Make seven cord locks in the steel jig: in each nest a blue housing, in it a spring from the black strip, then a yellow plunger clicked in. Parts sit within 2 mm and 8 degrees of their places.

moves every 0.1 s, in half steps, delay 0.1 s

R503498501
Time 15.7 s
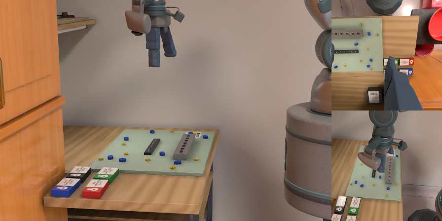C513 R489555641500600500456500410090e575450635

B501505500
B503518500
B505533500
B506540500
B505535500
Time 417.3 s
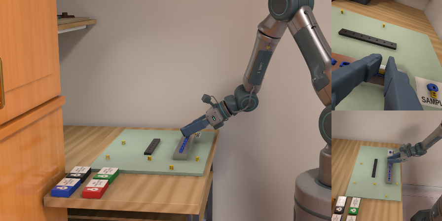C513 R508626726415551511515503599012e592512678

hold
hold
R501496496
hold
hold
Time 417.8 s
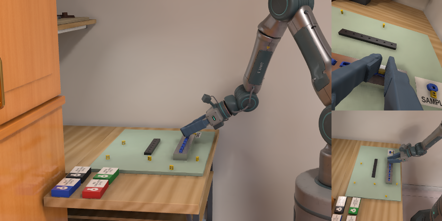C513 R508626726415551512515503599012e592512678

R499498498
hold
hold
hold
R501498497
R501498497500500500505
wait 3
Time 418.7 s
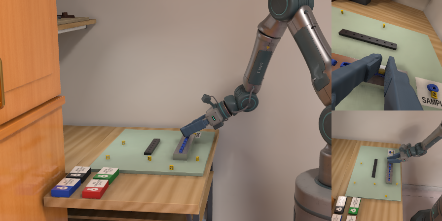C513 R508626726415551512515503599012e592512678

hold
hold
hold
hold
hold
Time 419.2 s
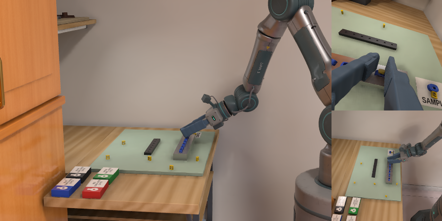C513 R508626726415551512515503599017e592512678

hold
R502494499
R502486499
R503476497
R511476483502500499500
R518480472504498501500
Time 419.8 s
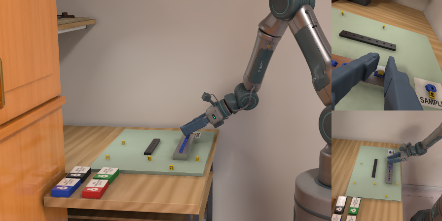C513 R508624726415551511515503599017e593510677

R513492478
R505502492
R501510497
R501508497
R501504497
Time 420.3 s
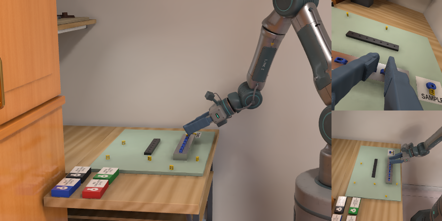C513 R511623723414550512514501599017e594509675

R501502497
hold
hold
hold
hold
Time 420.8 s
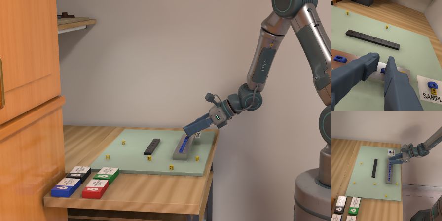C513 R511624722414550512514501599017e594509675

R501496497
R501492497
R501486497
R499482498502498499505
R492482496512486498500
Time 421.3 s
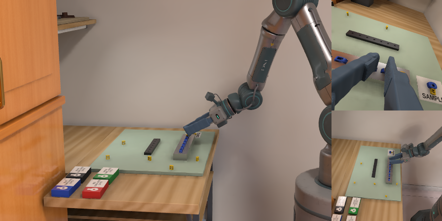C513 R511622722414550512514501599017e595508674

R486484497523472494500
R478486497537456491500
R473488497547444489500
R471490496554436489500
R471492496555434489500
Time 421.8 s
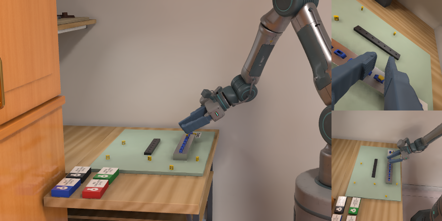C513 R506619722416554499483476596022e594509675

R471494496555432489500
R471496496555432489500
R471498498555432489500
R473500497557432488500
R474500499557432486500
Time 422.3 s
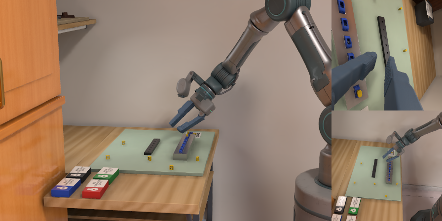C513 R498619722429568481432442545022e589512677

R473500501555432487500
R473502501554432485500
R473502501554432485500
R475500501553432483500
R474502503553432483500
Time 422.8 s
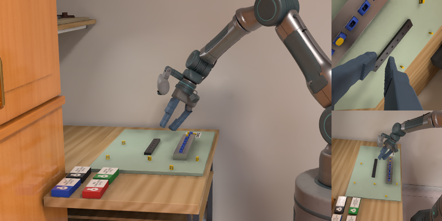C513 R490620723454588484423452458022e578517675

R472502504551430482500
R474502505549430478500
R474502505551432475500
R472502506551432475500
R472504506548430474500
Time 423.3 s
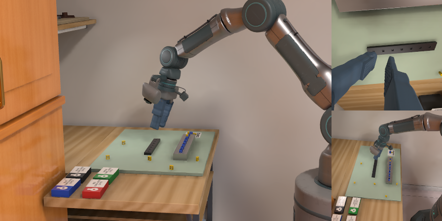C513 R483621724477597506464497407022e568520669

R470504506547430470500
R470502506548432468500
R470504506547434466500
R470502506547434464500
R470504506545434460500
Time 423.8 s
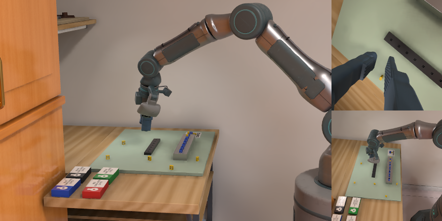C513 R474623726491592538532539413022e558526662

R469504507547436460500
R469506507546436458500
R469506507546438456500
R469506507545440454500
R466508506544440452500
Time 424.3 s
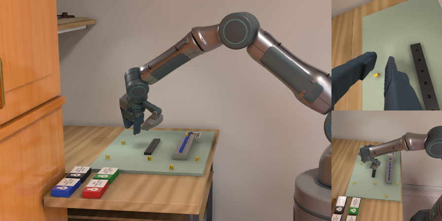C513 R466624728492575565582542461022e551531657

R468510505543442453500
R472512504536452459500
R478510504530462466500
R486508503522474477500
R492504501512484487500
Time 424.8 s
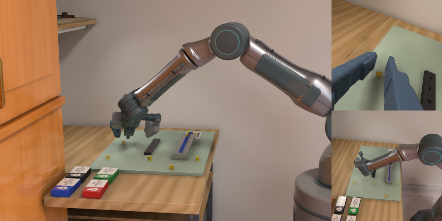C513 R458628729482554583598508516022e544538654

hold
R500500500501498497500
R503498501
hold
hold
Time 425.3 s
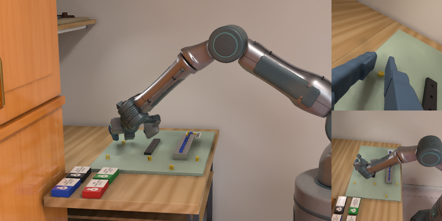C513 R456629729480550584597501523022e543539654

hold
R503498501
R505498502
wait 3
R502504499501500502495
R499512498
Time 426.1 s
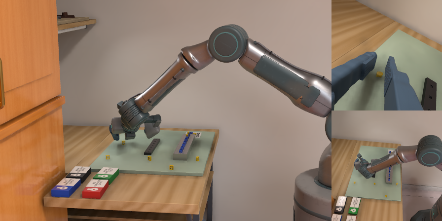C513 R457629730480550584597501523022e544539654

R499512498
R502506499
hold
R502500499
hold
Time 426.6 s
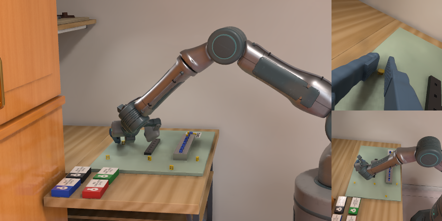C513 R457632730479550584597501523017e543541654

R502498499500500500493
hold
hold
hold
R503496501
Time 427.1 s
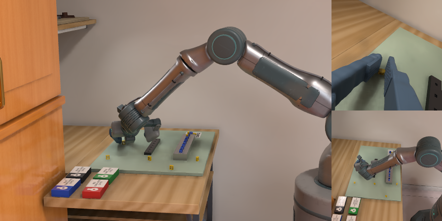C513 R457632730479550584597501523012e542541654

R503492501500500500497
R502488499
R502480499
R502478499
R503478501
